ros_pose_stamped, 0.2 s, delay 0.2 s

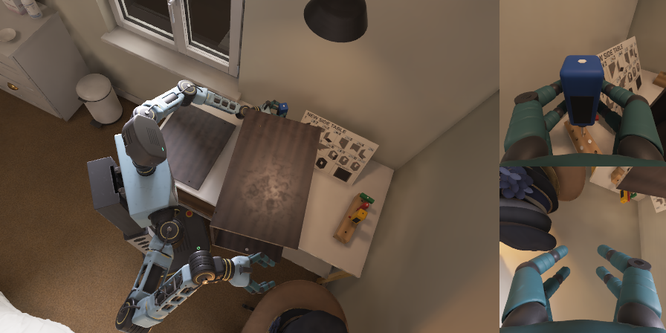R 332 -474 1420, 81 -30 -50, 34 94 0, 40, tips 18 -28 131, 19 28 131, -19 29 131, -19 -28 131. L 745 289 1012, 96 -7 -26, -8 -100 -1, 34, tips 18 25 130, 19 -26 130, -19 -26 131, -19 25 130. Base. Camera 171 -523 2448, 20 36 -91, 95 -32 8
right_pose: {position: {x: 0.3322, y: -0.4736, z: 1.4200}, orientation: {x: 0.151, y: 0.852, z: -0.086, w: 0.493}}
right_gripper: {position: 0.0403}
right_thumb: {thumb_x: 0.0183, thumb_y: -0.0281, thumb_z: 0.1307}
right_index: {index_x: 0.0186, index_y: 0.0283, index_z: 0.1313}
right_middle: {middle_x: -0.0186, middle_y: 0.0285, middle_z: 0.1310}
right_ring: {ring_x: -0.0186, ring_y: -0.0279, ring_z: 0.1311}
left_pose: {position: {x: 0.7445, y: 0.2893, z: 1.0122}, orientation: {x: 0.793, y: -0.036, z: 0.607, w: 0.019}}
left_gripper: {position: 0.0343}
left_thumb: {thumb_x: 0.0184, thumb_y: 0.0246, thumb_z: 0.1297}
left_index: {index_x: 0.0186, index_y: -0.0259, index_z: 0.1302}
left_middle: {middle_x: -0.0186, middle_y: -0.0257, middle_z: 0.1307}
left_ring: {ring_x: -0.0186, ring_y: 0.0248, ring_z: 0.1303}
base: {forward: 0.0000, left: 0.0000, turn_left: 0.000}

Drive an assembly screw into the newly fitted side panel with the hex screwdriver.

right_pose: {position: {x: 0.3318, y: -0.4734, z: 1.4201}, orientation: {x: 0.151, y: 0.852, z: -0.086, w: 0.493}}
right_gripper: {position: 0.0406}
right_thumb: {thumb_x: 0.0182, thumb_y: -0.0290, thumb_z: 0.1307}
right_index: {index_x: 0.0186, index_y: 0.0282, index_z: 0.1314}
right_middle: {middle_x: -0.0186, middle_y: 0.0290, middle_z: 0.1309}
right_ring: {ring_x: -0.0186, ring_y: -0.0282, ring_z: 0.1312}
left_pose: {position: {x: 0.7446, y: 0.2803, z: 0.9746}, orientation: {x: 0.794, y: -0.036, z: 0.607, w: 0.020}}
left_gripper: {position: 0.0196}
left_thumb: {thumb_x: 0.0185, thumb_y: -0.0117, thumb_z: 0.1117}
left_index: {index_x: 0.0196, index_y: 0.0279, index_z: 0.0863}
left_middle: {middle_x: -0.0176, middle_y: 0.0282, middle_z: 0.0848}
left_ring: {ring_x: -0.0176, ring_y: -0.0283, ring_z: 0.0893}
